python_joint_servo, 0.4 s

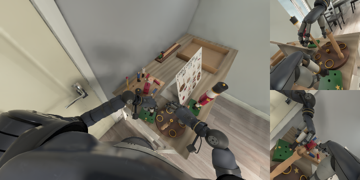R joints -25 29 -2 134 59 -47 -46, 367 -141 155, 39 26 -88, 49 75 44, 96, tips 15 -12 123, 21 106 124, 4 106 125, -13 107 122, -28 104 102. L joints 9 24 -41 120 41 -62 -14, 368 -16 113, 3 -22 -97, -43 88 -21, 13, tips 16 -33 124, 23 -66 126, 6 -56 124, -10 -43 56, -22 -42 51. Torso joints 797. Base. Head 17 56. Camera 118 21 696, 53 16 -83, 29 -96 0
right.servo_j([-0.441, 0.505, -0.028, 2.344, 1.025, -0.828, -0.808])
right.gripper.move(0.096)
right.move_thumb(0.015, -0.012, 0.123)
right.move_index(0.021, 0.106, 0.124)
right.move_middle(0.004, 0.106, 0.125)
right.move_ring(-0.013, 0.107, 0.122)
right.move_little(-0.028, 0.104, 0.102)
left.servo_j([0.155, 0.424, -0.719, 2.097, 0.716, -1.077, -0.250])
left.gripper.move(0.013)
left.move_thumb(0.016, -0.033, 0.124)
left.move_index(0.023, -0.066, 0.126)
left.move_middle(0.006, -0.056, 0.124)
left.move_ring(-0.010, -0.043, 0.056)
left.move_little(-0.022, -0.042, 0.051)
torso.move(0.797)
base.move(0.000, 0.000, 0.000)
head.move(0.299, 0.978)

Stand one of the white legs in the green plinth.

left.servo_j([0.143, 0.441, -0.763, 2.074, 0.693, -1.016, -0.336])
left.gripper.move(0.000)
left.move_thumb(0.019, -0.051, 0.118)
left.move_index(0.021, -0.048, 0.120)
left.move_middle(0.006, -0.058, 0.125)
left.move_ring(-0.010, -0.042, 0.056)
left.move_little(-0.021, -0.041, 0.051)
